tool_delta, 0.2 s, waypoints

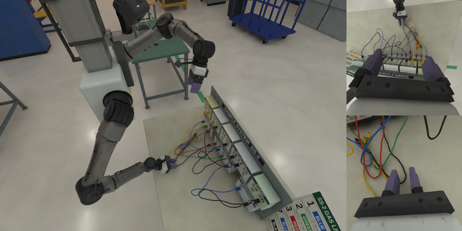R -54 993 474, 85 47 23, 26 0 -97, 26. L 63 509 640, -27 92 -29, -8 28 96, 94. Base. Camera 1033, -5 74 67, 100 6 0

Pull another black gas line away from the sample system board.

R497500510 L500500500 B500500500
